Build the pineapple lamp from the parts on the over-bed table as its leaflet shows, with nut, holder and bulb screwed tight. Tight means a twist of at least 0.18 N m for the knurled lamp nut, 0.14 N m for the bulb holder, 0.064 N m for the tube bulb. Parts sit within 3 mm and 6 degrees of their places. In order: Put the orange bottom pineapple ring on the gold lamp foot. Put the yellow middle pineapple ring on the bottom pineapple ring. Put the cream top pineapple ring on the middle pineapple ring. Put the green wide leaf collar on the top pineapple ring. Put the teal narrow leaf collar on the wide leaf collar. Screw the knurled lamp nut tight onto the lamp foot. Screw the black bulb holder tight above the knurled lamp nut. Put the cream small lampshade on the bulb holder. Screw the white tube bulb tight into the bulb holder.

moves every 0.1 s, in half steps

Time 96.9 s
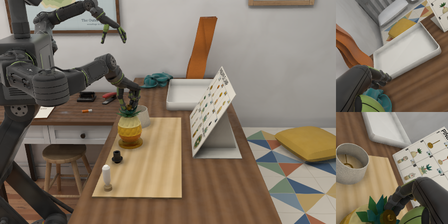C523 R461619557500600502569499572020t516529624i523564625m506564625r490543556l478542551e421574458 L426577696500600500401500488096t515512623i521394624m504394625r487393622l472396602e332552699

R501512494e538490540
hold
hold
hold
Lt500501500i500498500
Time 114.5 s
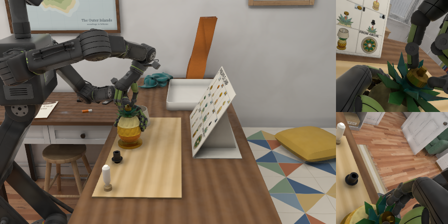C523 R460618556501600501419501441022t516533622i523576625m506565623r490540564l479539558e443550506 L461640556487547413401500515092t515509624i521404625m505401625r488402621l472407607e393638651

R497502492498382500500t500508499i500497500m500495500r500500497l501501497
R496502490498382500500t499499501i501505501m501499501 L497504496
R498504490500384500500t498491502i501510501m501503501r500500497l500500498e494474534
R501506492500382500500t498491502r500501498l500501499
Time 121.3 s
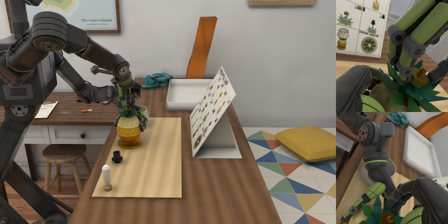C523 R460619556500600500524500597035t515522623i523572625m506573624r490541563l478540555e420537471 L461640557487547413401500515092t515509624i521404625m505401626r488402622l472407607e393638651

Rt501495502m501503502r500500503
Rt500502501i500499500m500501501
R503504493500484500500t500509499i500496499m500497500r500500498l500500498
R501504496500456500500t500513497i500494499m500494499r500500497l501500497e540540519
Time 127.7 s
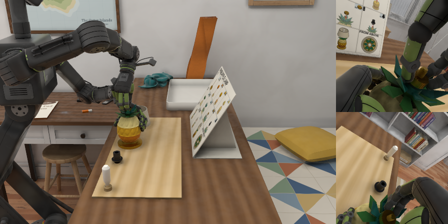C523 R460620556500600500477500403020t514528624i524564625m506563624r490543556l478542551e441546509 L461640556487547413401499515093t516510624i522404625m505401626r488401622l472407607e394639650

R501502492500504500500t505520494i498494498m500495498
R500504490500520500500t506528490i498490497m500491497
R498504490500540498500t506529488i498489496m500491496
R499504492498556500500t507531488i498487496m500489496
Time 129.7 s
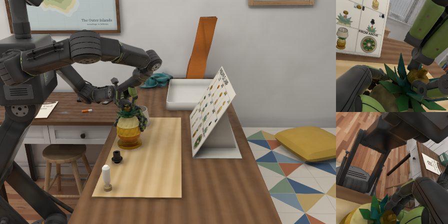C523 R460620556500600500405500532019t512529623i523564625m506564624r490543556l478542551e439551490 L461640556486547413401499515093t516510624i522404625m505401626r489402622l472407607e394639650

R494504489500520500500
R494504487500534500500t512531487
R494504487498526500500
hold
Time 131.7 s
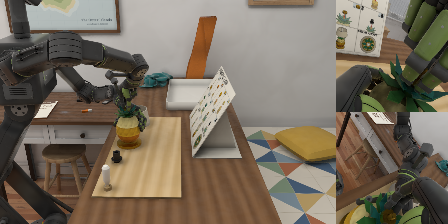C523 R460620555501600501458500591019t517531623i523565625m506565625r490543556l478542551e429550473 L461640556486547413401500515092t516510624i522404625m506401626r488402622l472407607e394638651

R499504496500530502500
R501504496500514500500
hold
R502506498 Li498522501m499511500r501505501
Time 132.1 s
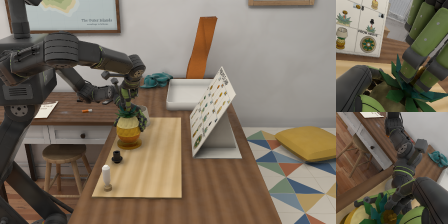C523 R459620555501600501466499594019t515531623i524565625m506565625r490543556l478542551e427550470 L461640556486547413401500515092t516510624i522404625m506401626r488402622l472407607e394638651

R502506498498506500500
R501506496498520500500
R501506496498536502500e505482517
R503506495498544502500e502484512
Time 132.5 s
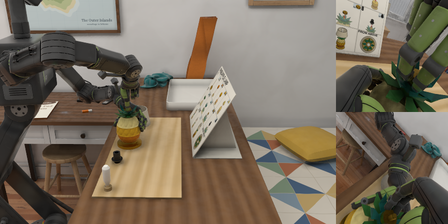C523 R459620555500600501481499598019t515531623i524565625m505565625r490543556l478542551e426549468 L461640556486547413401500515092t516510624i522404626m505401626r488402622l472407607e394638651

R503506495498546500500e503478516
R504506497498546500500
R506506497500544502500
R504504497500530502500
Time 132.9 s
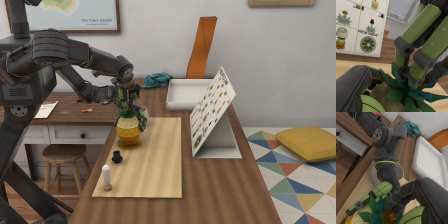C523 R459620555500600501511499599018t517531623i524564625m505565625r490543556l478542551e422547465 L461640556486547413401500515092t516510624i522404626m505401626r488402622l472407607e394638651

hold
hold
R507502495500502498500t499525490m501484493
Rt496516494i498491497m501488495
R511500492t499506498i499497499m500496498
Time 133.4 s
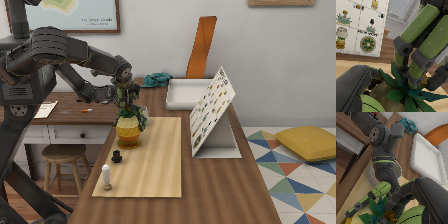C523 R459620555500600501513499599013t526536622i523562624m505565625r490543556l478542551e421546465 L461640556486547413401500515092t516510624i522404626m505401626r488401622l472407607e394638651

R515498493t500499500i500501500m499501500
R515498493t500497500i500503500m499503500
R513496494t499495500i500504500m500505500
R507492495500498498500t492489501i500507500m501508500r500498504l501498503
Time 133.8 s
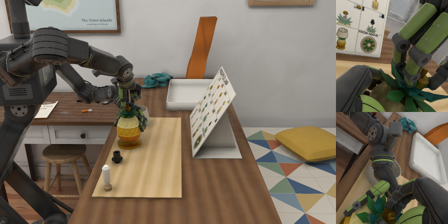C523 R460620555500600500513500599019t528532623i524567625m504567625r490543556l478542551e422546466 L461640556487547413401500515092t516510624i522404626m505401626r488401622l472407607e394638651

R503488495500496498500t490488501i500507500m502504500l500499503
R501488496500488500500t489490501i500506500r500498507l500499504
R501488496500476500500t493495501i500501501m501500501r500500504l500499502
R501494496500450500500t494497501i500498501r500500503l501498504
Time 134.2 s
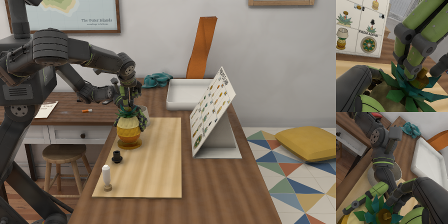C523 R461617555501600500503500600037t516521624i524575625m506572625r490541562l478540555e422548465 L461640556487547413401500515092t516510624i522404626m505401626r488401622l472407607e394638651

R499500496500426500500t497499500i500497500r500500502
R500504498500416500500t500501500r500500502l501499503
R500502498500414500500r500500502
R500502498500412500500r500500502l500500502
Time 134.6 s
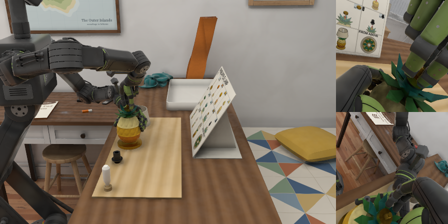C523 R461617555501600500454500589037t514520624i524572625m506573626r490541564l479539558e431555473 L461640556487547413401500515092t516510624i522404626m505401626r488402622l472407607e394638651

R497502496500412500500t501501500 Lt499471504m499511500r500504501
R497502496498412498500r500499501
R499504496498412498500
R499508496500412500500e540494611
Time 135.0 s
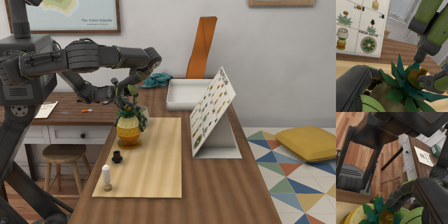C523 R461617555501600500406500535036t515521624i524572625m506573626r490540566l479539560e439558486 L461640556487547413401500515092t516510624i522404626m505401626r488401623l472407607e394638651

R497512496500418500500
R499510494498450498500
hold
R499502494500498500500
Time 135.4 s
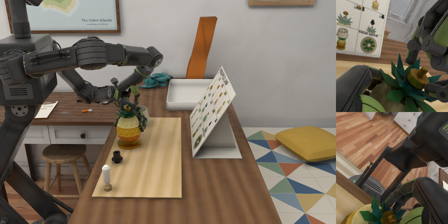C523 R460619555500600500400500496036t515521624i524572625m506573626r490540566l479539560e442557495 L461640556487547413401500515092t516510624i522404626m505401626r488401623l472407607e394638651

R499502496
hold
Lt498471504r501503500
hold
R498502498
hold
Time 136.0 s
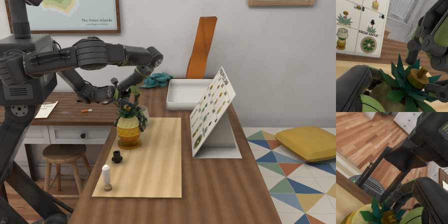C523 R460619555500600500400500496036t515521624i524572625m506573626r490540566l479539560e442557495 L461640556487547413401500515092t516510624i522404626m505401626r488401622l472407607e394638651

hold
hold
R496508501t500504500i500496500m500495500
R492512501
R492510501t500504500i500496500m500494500
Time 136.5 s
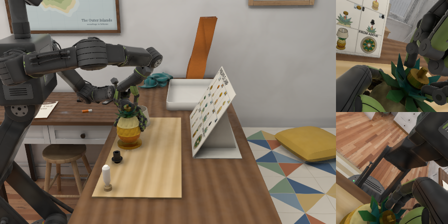C523 R460620556500600501400500496029t515524624i524567625m506569626r490540566l479539560e442558495 L461640556487547413401500515092t516510624i522404626m505401626r488401622l472407607e394638651

Rt500504500i500497500m500494499
Rt500501500i500497501m500495500
R499506496t500499500m500495500
R499504496i500496500m500495500
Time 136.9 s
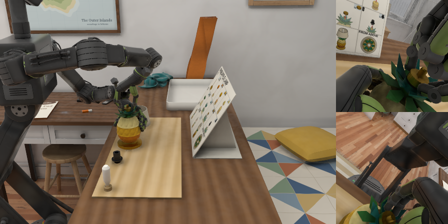C523 R459620556500600500400500496023t515525624i524564626m506564625r490540566l479539560e442558495 L461640556487547413401500515092t516510624i522404626m505401626r488401622l472407607e394638651

R499504496500502500500t500506499i500498499m500498499
R499504494500516500500t501518496i499493498m500494497r500501498l500501498
R501504492500532500500t502530490i498489495m500489494r500500497l501500497
R499504492500540500500t504531488i498487495m499487493l501501497
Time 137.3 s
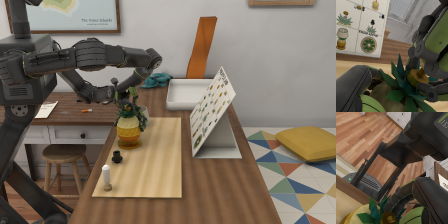C523 R459620555500600500400500508020t514527624i524562625m506563625r490541564l479539558e441558493 L461640556487547413401500515092t516510624i522404626m505401626r488401622l472407607e394638651

R499504494500540500500t505531488i498486495m499485493r500500497l501501497
R497504494500540500500t507530489r500500497
R497504496500540500500t509530489l500500498
R497504496500540500500t512530489m499484493r500500497l500500498
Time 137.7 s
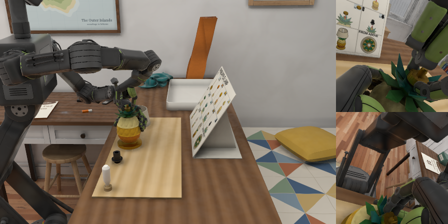C523 R459620555500600500407500536018t508528623i524559624m507563625r490540561l479540555e439558486 L461640556487547413401500515092t516510624i522404626m505401626r488401622l472407607e394638651

R499504496500538500500
R500504498500524500500t516531488i498490496m498484493r500501497l500501498
hold
R500504500500504498500t519531488i498491497m497483493r500501498l500501498
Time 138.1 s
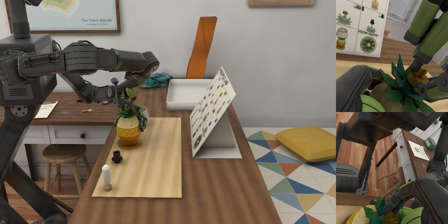C523 R459620555499600501414499551018t507528623i524558624m508564625r490541558l479541553e437558482 L461640556486547413401500515092t515510624i522404626m505401626r488401622l472407607e394638651

R500504498500504498500
hold
R500506500t514530488i498490496m497482492r499501499l500501499
Rt494520491i498490496m499482492
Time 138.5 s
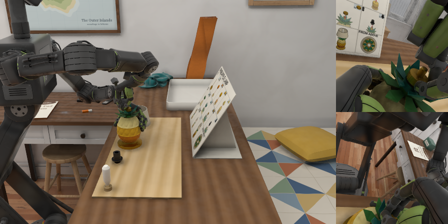C523 R458620555499600501414499552000t526548617i523556623m506560625r490541557l478541551e437558482 L461640556487547413401500515092t516509624i521404626m505401626r488401622l472407607e394638651

Rt493510496i498489496r499501499
Rm499485493r500501499
Rt493511496i499488496m499484493
Rt494511496i499488496
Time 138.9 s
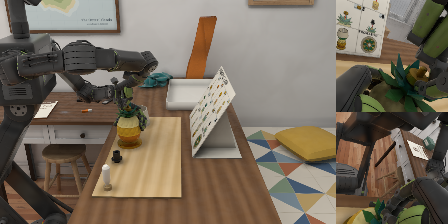C523 R458620555499600501415499552000t526548618i523555624m506559625r490543556l478542551e437558482 L461640556487547413401500515092t516509624i521404625m505400626r488401622l472407607e394638651

R510502500t495503500i499494498m500490495r500500502l500499501
R511496502t492487504i500506500m499502498r500499504l501499503
R510492500t490475506i501511501m500511500r500498508l501498507
R508490499t489472506i501516501m500513500r500499505l500498504
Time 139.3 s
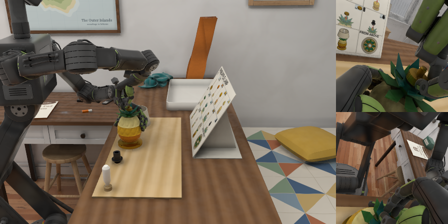C523 R459618555500600500415500553010t525538622i524562625m507565625r490541561l479540555e437558482 L461640557487547413401500515092t516509624i521404626m504401626r488401622l472407607e394638651

R506492499502498498500t488471505m500512501
R502494500500494500500t489481500m499505500r500500502l500500502
R500496498500490500500t497496500m499501500
R497498496500484498500t500503500r500500502
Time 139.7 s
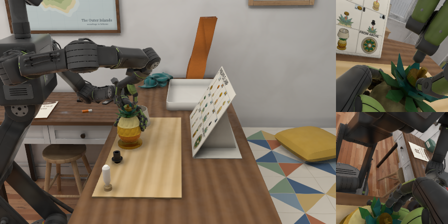C523 R460617556500600500412500548041t513516624i524572625m506573625r490541564l478540558e438557483 L461640557487547413401500515092t516509624i521404626m504401626r488401622l472407607e394638651

R497502494500470498500t502506500r500500502l500500501
R499502496500454500500 Lm501512501r499504501
R499504496500434500500t501502500r500499501e531492594
R497504496500418500500l501499501
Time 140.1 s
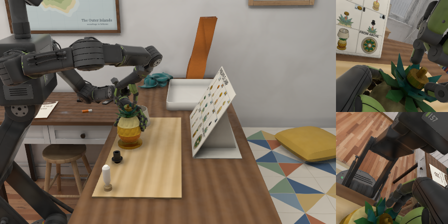C523 R459617556500600500401500510036t515521624i524572625m506573625r490540566l478540559e441557490 L461640557487547413401500515092t516509624i521404626m505401626r488401622l472407607e394638651

R497508496500422500500
R499512496500438500500
R499512494498464498500
hold
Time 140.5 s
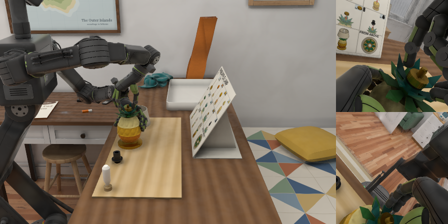C523 R459619556501600500404501472035t515521624i524571625m506573625r490540566l479539559e443557499 L461640557487547413401500514092t516509624i522404626m505401626r488401623l472407607e394639651

R497502494500498500500
R499502496
Ri500502501
Rt500505500i500497501m500495500
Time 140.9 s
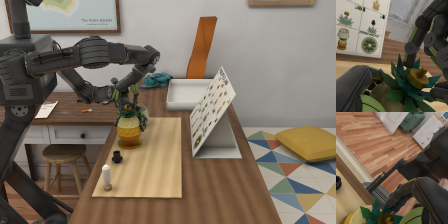C523 R459619556500600500404500472035t515521624i524571625m506573625r490540566l479539559e443557499 L461640557487547413401500514092t516509624i521404626m505401626r488401623l472407607e394639651

R497508496i500496500
R500512498t500505500i500494500m500495500
R500510498t500500499i500493500m500495500
Rt500499500i500495500m500495500
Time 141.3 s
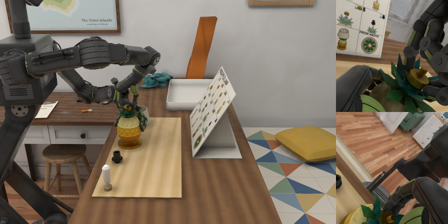C523 R460620556500600500404500472025t515525624i524564626m506566626r490540566l479539559e443558499 L461640557487547413401500514092t516509624i522404626m505401626r488401623l472407607e394639651

Rt500499500i500494500m500495500
Ri500493500m500495500
R499504496i500499500m500495500 Lt497471504m499512500r501503500
R499504496500502500500t499499500m500494500
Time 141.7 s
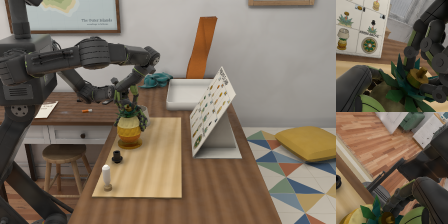C523 R459620556500600500404500472022t516524624i524561626m506561626r490540566l479539559e443558499 L461640557487547413401500514092t516510624i521404626m505401626r488401622l472407607e394639651

R501506496500518500500t500511498i498492497m500496498r500500499l500500499
R501506494500534500500t501523494i497486495m500491495r500500497l500500498
R501506494500544500500t503533488i497481493m499486492l501500497
R501504494500546500500t505531488r500500497
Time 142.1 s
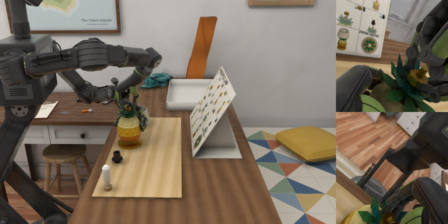C523 R459620556500600500400500496018t511526624i524559625m506561625r490540563l479539557e443559496 L461640557487547413401500515092t515510624i521404626m504401626r488401622l472407607e394639651

R499504496500544500500t508532489m499484493r500500497l501501497
R499504496500544500500m500484492r500500497
R499504496502546500500t512531489r500500497l500500498e501490508 Lt497472504m500512500r500504501
R499504496502544500500t514531488r500500497l500500498
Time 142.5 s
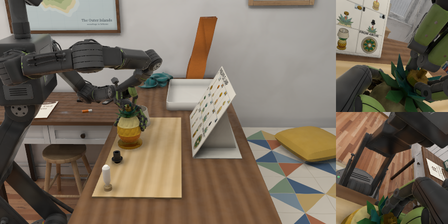C523 R459620555500600500404500529017t509526624i525556625m506562625r490540560l479539554e440559489 L461640557487547413401500515092t515510624i521404626m504401626r488401622l472407607e394638651

R500504498502528500500
R502504498500512500500t514532488i496487495m499482492r500501498l500501498
hold
hold
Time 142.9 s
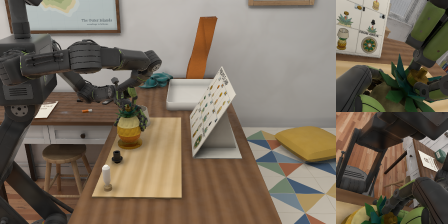C523 R459620556499600500407499537017t510527624i525556625m507563626r491541558l479540552e439558487 L461640557487547413401500515092t516510624i521404626m504401626r488401622l472407607e394638651

R500504500500488498500t512526492i496489496m498485493r500501499
R502502500500474498500t505510498i498496499m499494498r500500499
R502502502500470498500t499499500i500501500m500501500r500499500
R502500502502472498500t498497499i501502499m501503500r500499501
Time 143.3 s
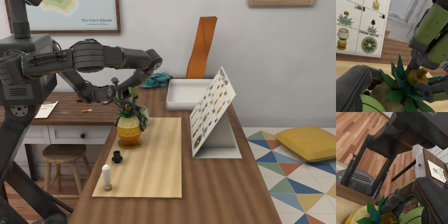C523 R459620556500600500402500520021t512525624i526559626m507563626r491540557l479540552e441559490 L461640557487547413401499515092t516510624i521404626m504401626r488401623l472407607e394638651

R500494500502480498500t498496499i500504499m501505500
R500486498500488500500t501491500i500513500m500511500r500500503l500499502
R499480496500492500500t503494500i500515499r500500504l500499505
R499478496t504498501i498512500m499506500r500499503
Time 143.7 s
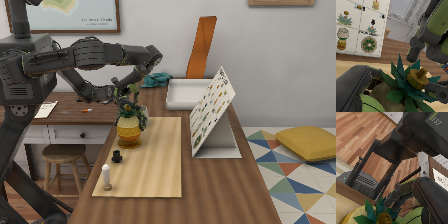C523 R460616556500600500401500511040t512518624i526572625m507574626r491540561l479539555e441557492 L461640557487547413401499515092t516510624i521404626m504401626r488401623l472407607e394638651

Rt503502501i498504500m499501500r499501504
Ri498499501r499501504l500500502
Rt501502500i499498500
R499500496m500499500r500500502l500500502
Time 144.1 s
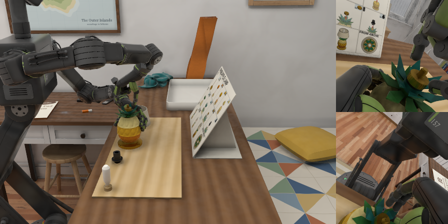C523 R460615556500600500401500511038t515520625i524574626m506574626r490540565l478539558e441557492 L461640557487547413401500515092t516510624i521404626m504401626r488401623l472407607e394638651

Rt500498500i500502500m500502500r500500501
R499496494
R497490492500494500500
R496482489500480500500
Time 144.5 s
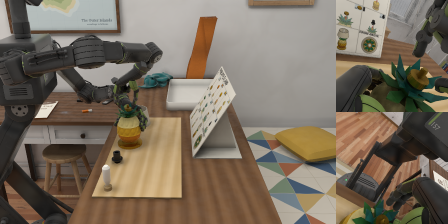C523 R459613556500600500400500508041t514519625i524575626m506575626r490540566l478539559e441556492 L461640557487547413401500515092t516510624i521404626m504401626r488401623l472407607e394638651

R495480483500462498500
R495484474500440498500
R492490469500420500500e504456570
R491494463500406500500e497434576
